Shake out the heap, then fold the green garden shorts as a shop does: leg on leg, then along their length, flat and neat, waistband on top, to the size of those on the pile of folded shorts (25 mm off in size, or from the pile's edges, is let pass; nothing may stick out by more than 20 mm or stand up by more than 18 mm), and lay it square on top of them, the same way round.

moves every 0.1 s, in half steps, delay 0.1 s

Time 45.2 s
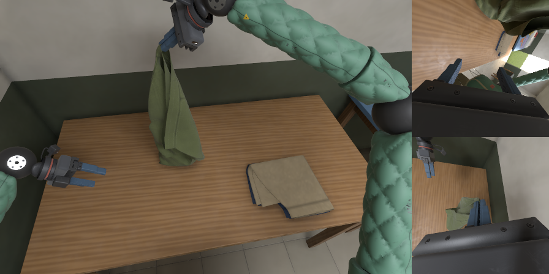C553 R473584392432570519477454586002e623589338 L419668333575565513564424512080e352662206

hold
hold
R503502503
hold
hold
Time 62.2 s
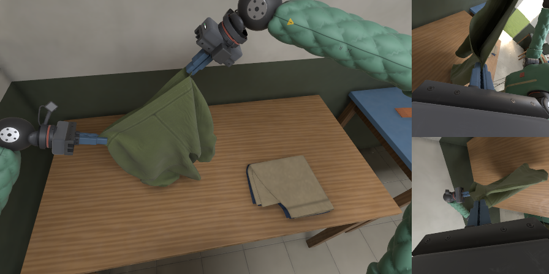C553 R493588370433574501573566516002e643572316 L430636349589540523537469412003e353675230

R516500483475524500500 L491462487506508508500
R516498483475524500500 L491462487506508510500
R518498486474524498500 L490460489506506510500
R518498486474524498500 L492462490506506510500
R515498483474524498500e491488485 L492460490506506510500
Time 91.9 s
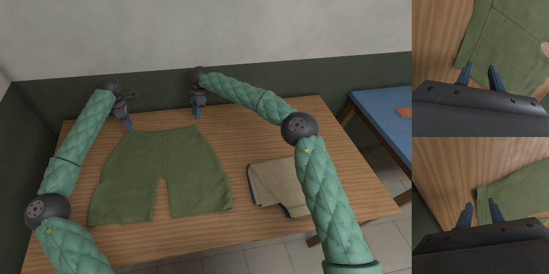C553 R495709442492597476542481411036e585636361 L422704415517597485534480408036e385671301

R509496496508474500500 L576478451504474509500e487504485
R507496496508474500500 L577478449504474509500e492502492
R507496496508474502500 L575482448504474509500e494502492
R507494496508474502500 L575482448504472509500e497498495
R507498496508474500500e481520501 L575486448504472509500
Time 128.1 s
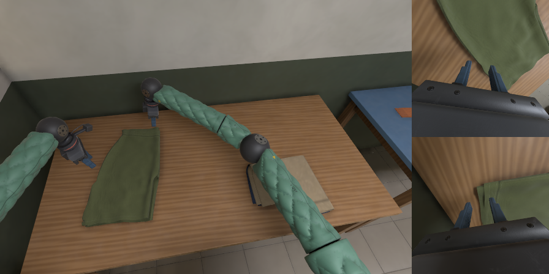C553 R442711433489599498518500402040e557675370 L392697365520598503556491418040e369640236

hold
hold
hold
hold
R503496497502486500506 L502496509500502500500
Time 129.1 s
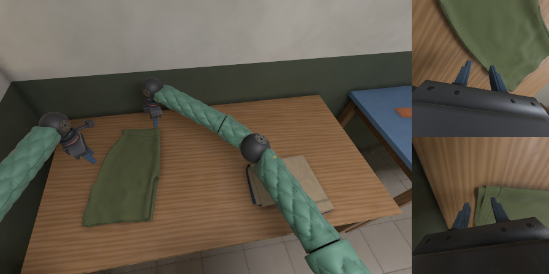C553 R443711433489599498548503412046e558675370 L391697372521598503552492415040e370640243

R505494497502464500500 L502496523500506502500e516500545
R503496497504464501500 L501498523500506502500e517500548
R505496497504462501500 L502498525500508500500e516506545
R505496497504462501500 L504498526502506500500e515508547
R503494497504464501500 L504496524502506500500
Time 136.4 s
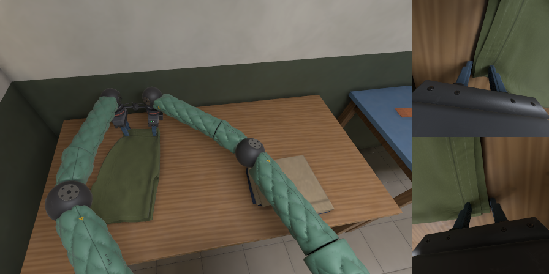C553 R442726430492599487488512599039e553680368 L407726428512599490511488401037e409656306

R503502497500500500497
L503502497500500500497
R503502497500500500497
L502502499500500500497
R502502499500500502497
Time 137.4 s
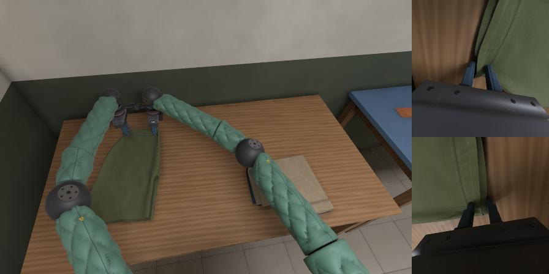C553 R442726430492599486488513598027e552680367 L407726427512599490512488401024e409656306

R502504499502500500497
L505504497500502500497
R504504499502500500497
L503504497500500500497
R504504499500502500497
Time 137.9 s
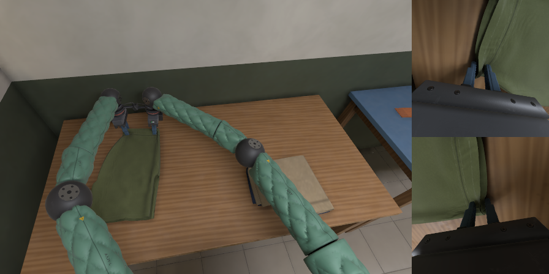C553 R442726430492599486487513598022e552680367 L407726427512599489511488401018e409656306

L505502497500500500497
R502504499502500500497
R502502499 L503504497500500500497
hold
R505504497
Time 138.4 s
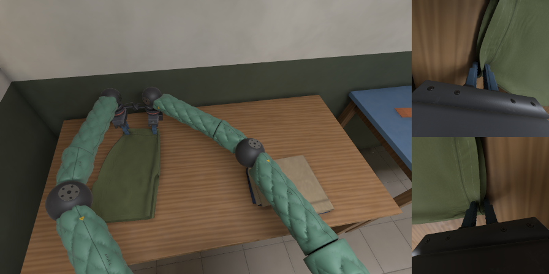C553 R442726430492599486488513598018e552680367 L407726427512599489511488401014e409656306

L503502495
R503502497
R503502495 L503502495502500500497
L503502495500500500496
L503502495500500500500
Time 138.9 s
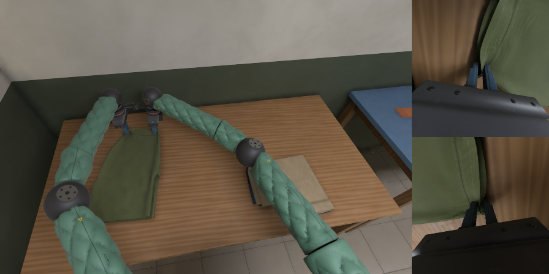C553 R442726429492599486488513598018e553680368 L407726427512599490511488401011e408656306

R505504495500500500497 L503502495
R505504495500500500508
L503502495
R503502495500500500508
L503502495
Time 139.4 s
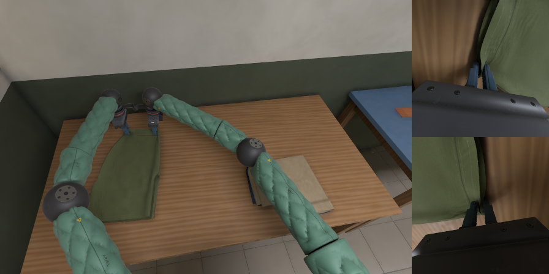C553 R442726429492599486488513598017e554680368 L408726427512599490511489401011e408655305

hold
R503504497
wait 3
R505502497
hold
R503504497
hold
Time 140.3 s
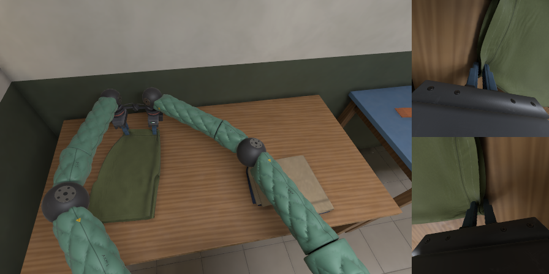C553 R442726429492599486488513598016e554680368 L408726427512599490511489401011e408655305

hold
R503504497500500500490 L501502494500500500494
L501502494500500500494
L503502497500500500494
R502504499500500502493
hold
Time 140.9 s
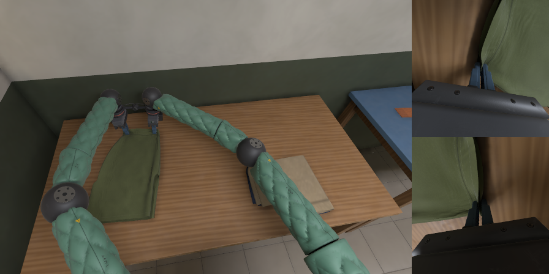C553 R442725428492599486488513598008e554679368 L408726426512599490511489401004e407655305

hold
R505508497 L503504497498500500490
hold
hold
hold
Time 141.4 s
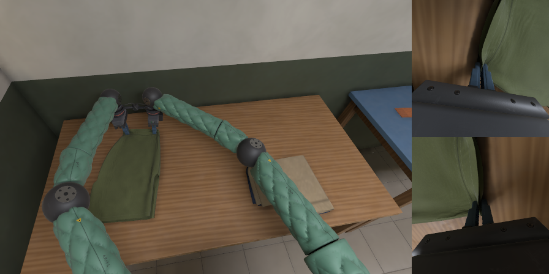C553 R442725429492599486488513598009e554680368 L408726426512599489511488401004e408656305

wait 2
R504494493 L501490494
R505480489498500500500 L503476488498500500500
R506462483496500499500 L505456481
R506444475496500499500 L506440475496500499500
R506438468496500499500 L506438468494500499500e510486509
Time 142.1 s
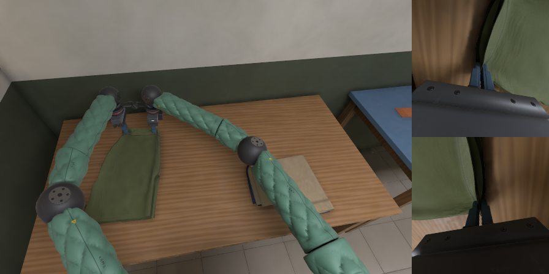C553 R442721427492598484488515598007e555678369 L408720424512599489512487402004e406653303

R506440468496500499500 L506440467494500499500e507486504
R506446467496500499500 L507442465e500488500
R507450465496500499500 L507446465494502499500e502490499
R507448463494500499500 L506448460e499488498
R508448461 L508448461496500501500
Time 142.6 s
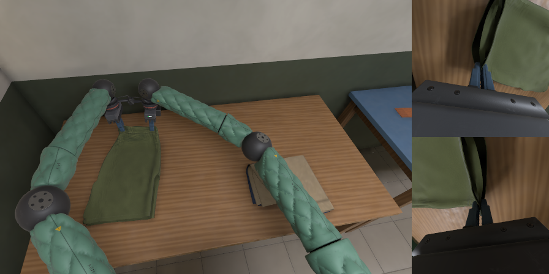C553 R443705417494598480488519597007e559672370 L409704414513598484510482402004e401642295

R506450458 L506448458
R508454461 L506450458500500500500
R508454459502500500500 L506452458502500499500
R506452458504500501500 L507452456504500499500e483484475
R507454456506500501500 L509452457504500501500
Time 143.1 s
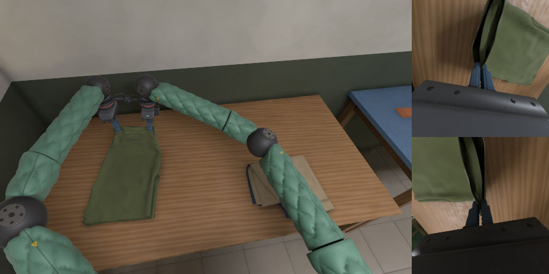C553 R444694407494598481488518598007e563668372 L410692404513598485511483402004e395637286

R509456455506500501500e504480501 L509454455504500501500
R509460457504500501500e506464500 L509460455506500501500
R507460456504500501500 L507460454506500501500
R507462454506500501500 L508460452506500500500
R510466453508500502500 L508462451508500500500
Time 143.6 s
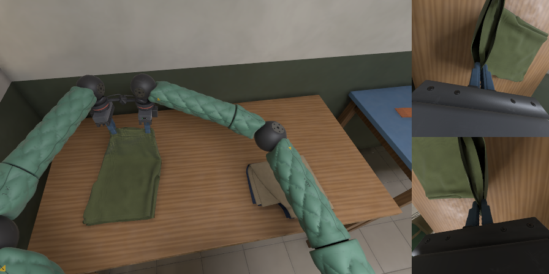C553 R446682394492599487488512599007e570659373 L412681391512599491511489401004e386630270

R510466451510500502500 L508464451510498502500e481492460
R508466451510500502500 L508466451510498502500e482492463
R509468449510500502500 L509466447508500500500e480498458
R508470451508502502500 L509470449508500500500
R507478456506500501500 L509476457508500502500
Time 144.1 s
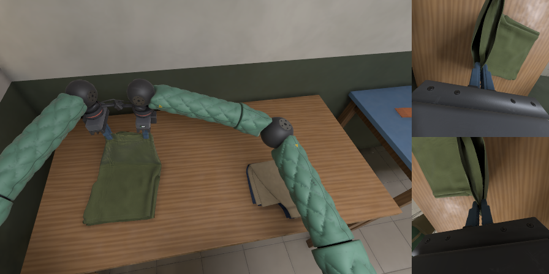C553 R448674381490599496488502599007e574654374 L414672377511599500512498401004e379627254

R506482468506500501500 L508482469506500501500
R504490484 L504490483
R503494495
hold
hold
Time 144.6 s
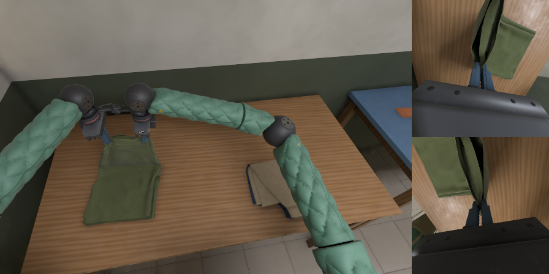C553 R448672377490599499488500599007e575653374 L414671373510599502512501401004e377627249

hold
hold
R503496497
R501496496 L504494499
R501496496
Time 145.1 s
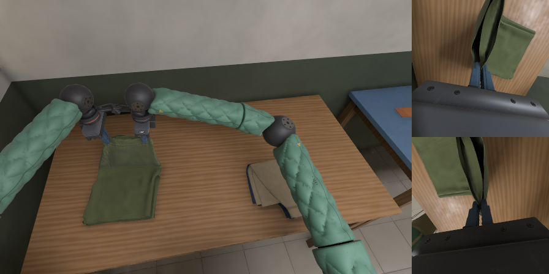C553 R448672376490599499488500599007e575653374 L414670373510599502512501401004e377627249

hold
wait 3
R505494487502500500500 L504494484502500500500
R507492473506500501500 L505494470506500501500
R509490455510500500500 L507492454510500502500e482510463
R512488445510500500500 L508492444512500501500e480510450
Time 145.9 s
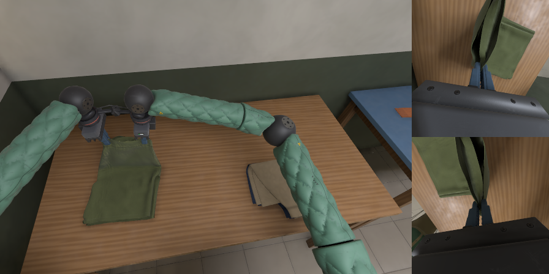C553 R448672372489599502488497599007e576651374 L415670369509599505512504401004e374628243

R512490443512500503500 L508492442512500501500
R513496446512500503500 L508496442512500501500
R513500448510500500500 L510500445512500503500
R511502447510500500500 L508502444510500502500
R510508445510500502500 L508508444510498500500e484522449
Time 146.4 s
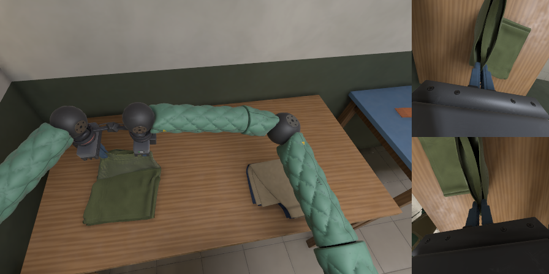C553 R451671358488598513488486598007e578648374 L417670353507598516512515402004e368633225

R509516447510502502500 L510516445510498500500
R511524449510502502500 L509524447510500502500
R509526449510500500500 L509528449510500502500
R508530451510500500500 L509530449512500503500
R508528451510500500500 L506528450512500503500
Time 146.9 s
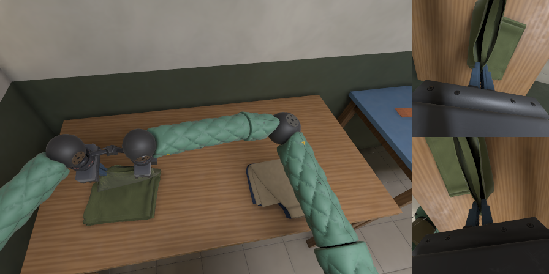C553 R453676345486597521490477597007e577648373 L418675340506597525513524404004e365639212

R510528453510500502500 L508528452510500502500
R510532453510500502500 L510532453510500500500e494534451
R509536455510500502500 L510536453510500500500
R507534454510502500500 L507536454510500502500
R509536457510502500500 L505536456510498502500
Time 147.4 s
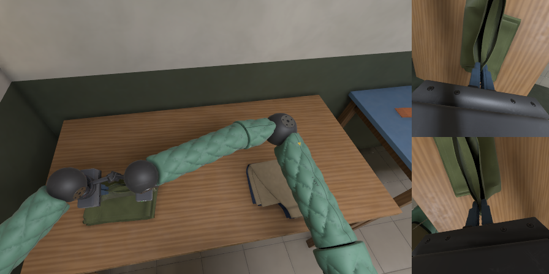C553 R454687331484594532490467594007e572649372 L420686326504593535512535407004e362652194

R508538459510500502500 L506536458510498502500
R508538459508500502500 L508540459508500502500
R508538459508500500500 L508540459508500502500
R508540461508500500500 L506540458508500502500
R508542461508500502500 L506542458508500502500
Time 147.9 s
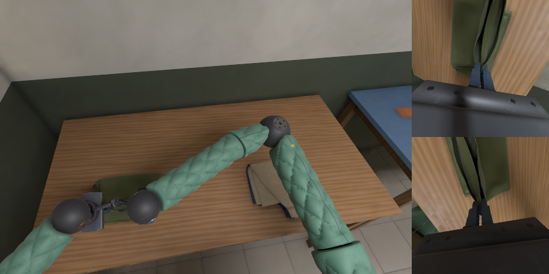C553 R456698320484590540491459591007e566651371 L421698315502590543512542410004e363663179

R507544465506500501500 L507544465508500502500
R508546469506502501500 L506546468508500502500
R507546471506502501500 L505548470
R506548475 L505548472504500501500
R506550477504500499500 L504552476504498501500
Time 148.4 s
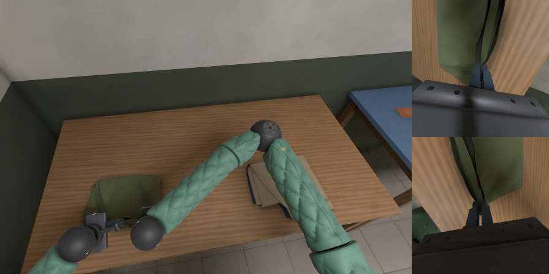C553 R457710312483588545492453588007e561655370 L422710307501588548512547413004e364671170

R505550481 L503552480504498501500
R504540484502500500500 L503542486504500501500
R504532491502500500500 L505532489
R503514495 L503512495
hold
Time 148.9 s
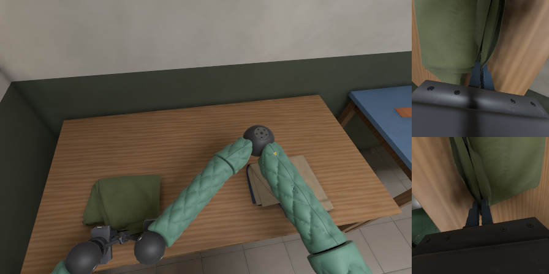C553 R457722308483586547492451587007e557660369 L423723302501586550512550414004e366676163

hold
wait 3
R504498501
hold
hold
hold
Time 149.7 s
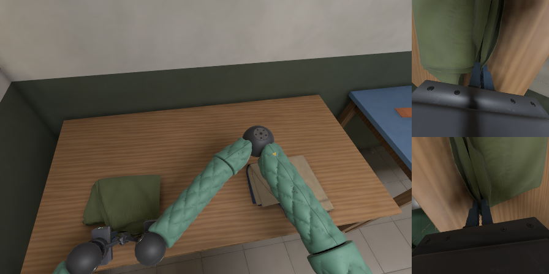C553 R458723308483586547492451587007e556661369 L423723302501586550512550414004e366676162

R502498500500500500521 L500498498502500500522
hold
R502498499
hold
hold
hold
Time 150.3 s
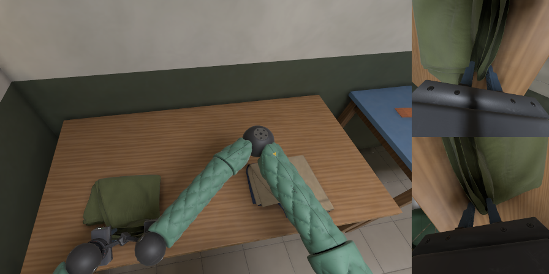C553 R457723308483586547492451587028e557661369 L423723302501586551512550415026e367677162

R502496499
R503494495 L503494497498500500500
R504490491498500501500 L504490491494500500500
R505484489494500500500 L503484488490500500500
R505478487490500500500 L503478488488500497500
R503474486488500499500 L503476488486500497500
R503474486488500499500 L503474488486500499500
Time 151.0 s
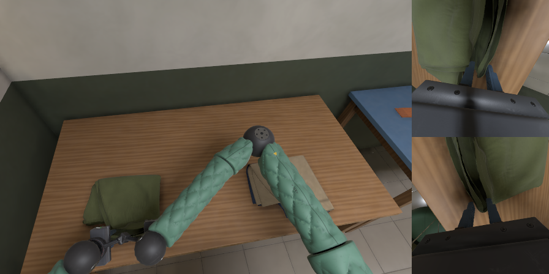C553 R458721306483588543492455589028e557661369 L423721300502589545513545411026e366676163

R503474488488498499500 L502472490486500499500
R504474491488498499500 L502472490488500497500
R504476493490500498500 L501476494490502498500
R501482494494500499500 L503482497492502498500
R501488496 L503488497494500499500
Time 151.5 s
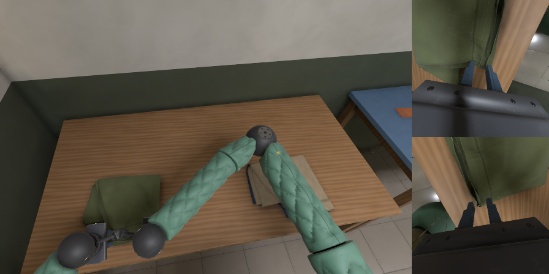C553 R459714303484593533491465593028e559662370 L423714298504594535513534407026e365673167

R502494499498500500500
hold
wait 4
L502498500
hold
L502498500
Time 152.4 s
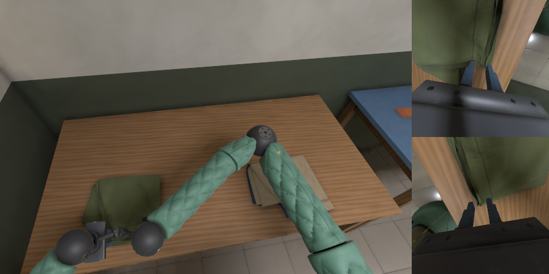C553 R458713303485594532490467594028e560662370 L423713298505595532513531406026e365672168

hold
hold
R498486516496500499522 L495486513496500501524
R492474533490500498500 L484472531491500502500
R488464557487500495500 L474462553487500503500e487448569
R485458570483500494500 L467456568483500502500
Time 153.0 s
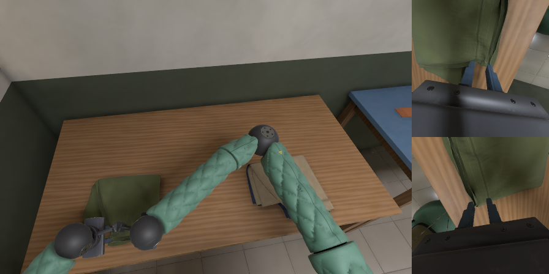C553 R457710308486595527490471595045e564662372 L420710302504596528513528405040e363667177

R481458576479500493500 L462454577481500501500
R483466578479500493500 L464466578481500501500
R481480578481500493500 L467480576481500501500
R480488580483500494500 L469488577483500502500e504450600
R482498580485500494500 L471496577485500502500e508454599
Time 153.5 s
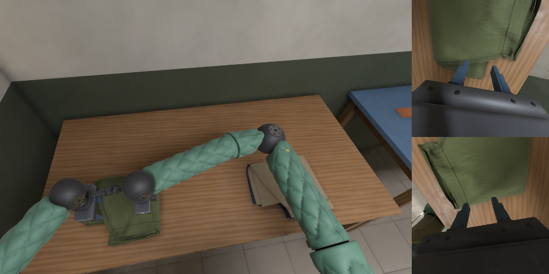C553 R451702329493599509488490599050e570665374 L410703323504599511513510401050e362651202

R484500581485500494500 L470498579485500502500e512462602
R484504581485500494500 L472504582483500502500e515470607
R482508582485500494500 L471508583483500502500e519476608
R482516582486500497500 L471514583485500502500e524482611
R485520579486500497500 L474520580485500501500e526490610
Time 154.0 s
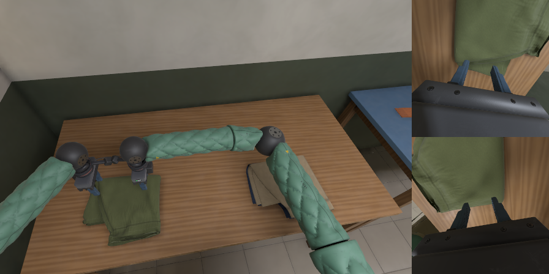C553 R446704352499600494488506599050e569670374 L401704346503600495512495401050e366642229

R488520565489500495500 L481520567487500501500e524498595
R493516546493500496500 L488516547491500502500e520502571
R497508520 L495506521
R501498504
hold
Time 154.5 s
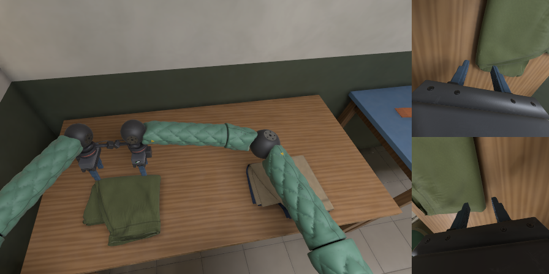C553 R443709365503599486489514598050e567673373 L397709359502599486513486402050e370641243

hold
R500508498500500500493 L504506499500500500493
R501518496498498500500 L507518498
R501528494 L508530494
R502534492 L510534492498502500500
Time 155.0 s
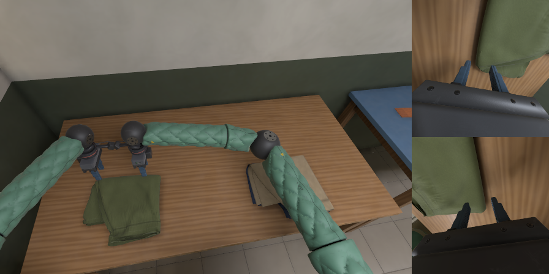C553 R443711365503599486488514598043e567674373 L397711359502599486512486402043e370642243

R502538490498500501500 L513538491
R504538493 L513538491e502516517
R503532495 L510530492
R501520494500500500500 L507518496
R501508496 L505510495
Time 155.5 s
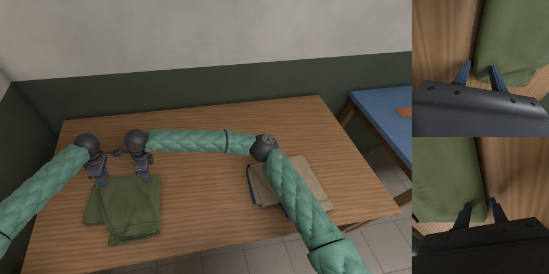C553 R443722363502599485488516598043e568680373 L400722357502599485511485402043e369645243

hold
R502498499 L502496499
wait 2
R502496499
R502498499 L502498499
R502500499 L502500499
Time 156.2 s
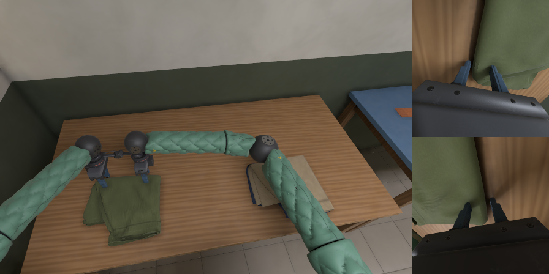C553 R443723363502599485488516598043e567681373 L400723357502599485512485402043e369646243

R502502499 L502502499
R503502497 L503502497
R503502497 L503502497
R502502499 L503504497
R502502499 L502504499
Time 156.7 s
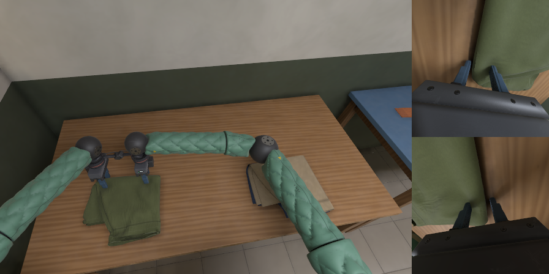C553 R443725362502599485488516598043e568682373 L400725356502599485512485402043e369647243

R503502497 L502502499
R503502497 L502502499
R502500499
L502500499
R502500499 L503500497
R502502499
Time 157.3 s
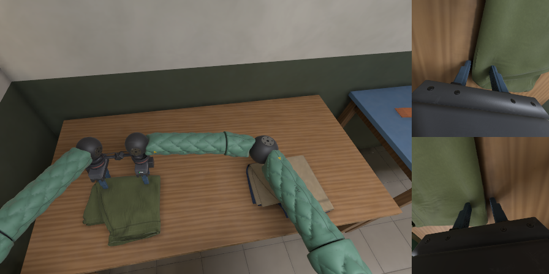C553 R443725362502599484488516598043e568682373 L400726356502599485512485402043e369647243

L500502498
R502500499
hold
R502502499
hold
L502502499500500500500
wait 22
R502500499500500500497 L502502499500500500497
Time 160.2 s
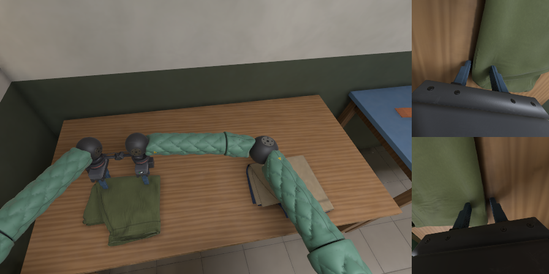C553 R443726362502599484488516598043e568682373 L400726356502599485512485402043e369647244

R502500499500500500496 L503500497
R503500497
R503500497502500500497 L503500497500500500497
L503502497
R502502499500500500497 L503502497502500500497
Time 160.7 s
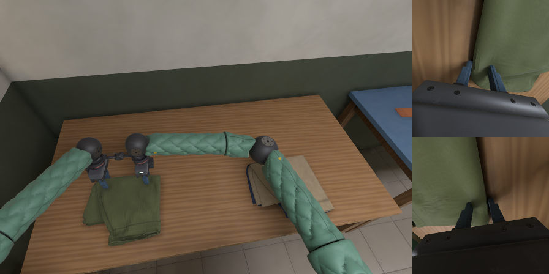C553 R443726362502599484488516598036e568683373 L400726356503599484512484402037e369647243

R503502497 L503500497
R503500497502500500497 L501500496500500500497
hold
R503502497502500500497 L503502497502500500497
hold
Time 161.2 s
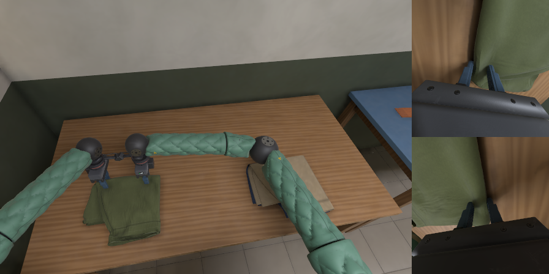C553 R443726361502599484488516598029e568682373 L400726355503599485512484402029e369648243

R503502497500500500497 L503500497500500500497
L503500495500500500500
R503500497500500500497 L501502494500500500497
hold
R501502496 L503500497502500500497
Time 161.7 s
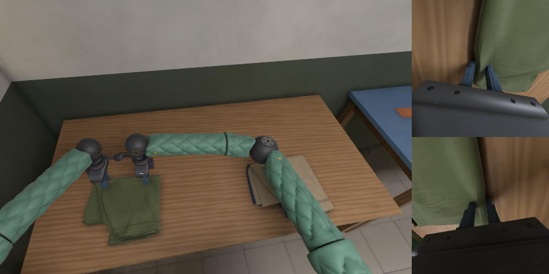C553 R443725361502599484488517598024e568683373 L400726355503599484511484402025e368648242

R501502496502500500497 L503500495
L501502494500500500497
R503502497
L502502499
R502500499
hold
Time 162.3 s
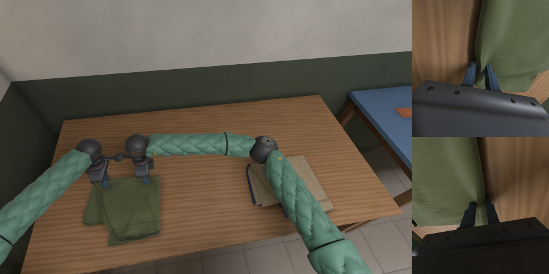C553 R443725360502599484488516598023e568682373 L400726354503599485511485402021e368648242

hold
R503502497500500500490 L500500498500500500490
R502502499500500500490 L500500498500500500490
R502502499500500500490 L502502499500500500490
R502506499500500500492 L502504499500500500493
R502504499500500500493 L500504498500500500493
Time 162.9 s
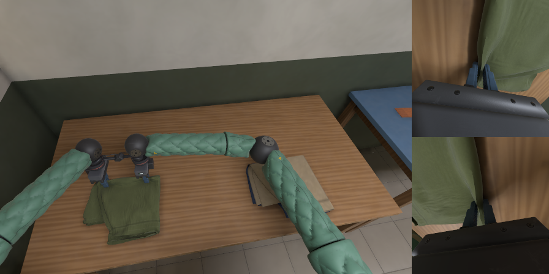C553 R443725360502599484487516598012e568682373 L401725354503599485511485402009e368648242

R502510499500500498494
R502510500502500499494 L500506498
R502510499502500500495
hold
hold
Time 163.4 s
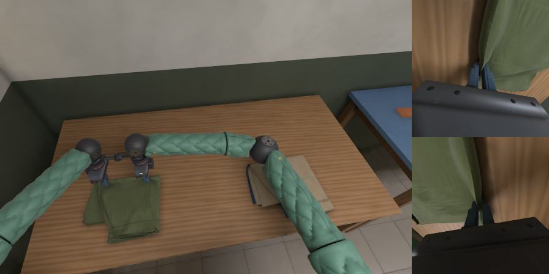C553 R443724360502599484487516598010e567682373 L401725354503599485512485402009e368648242

hold
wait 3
R503496495498500500500 L502490492498500500500
R502480490 L503474488496500501500
R504460483497502497500 L503452480494500500500
R507438473495502497500 L507432473494500500500e503480497
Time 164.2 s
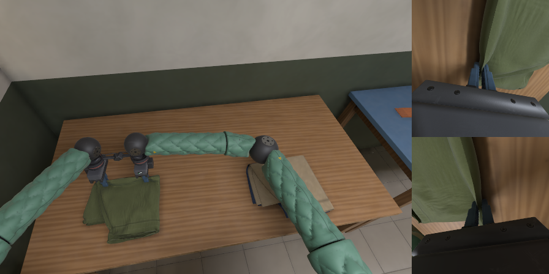C553 R443722359503598483488518598010e567680373 L401722353503598482512482402008e368647241

R509430465 L508424467e501474486
R510434461502500500500 L509432463500500500500
R506438458 L506436458502500500500
R505438456502500500500 L505438456502500500500
R507440454502500500500e489446495 L507442454502500500500
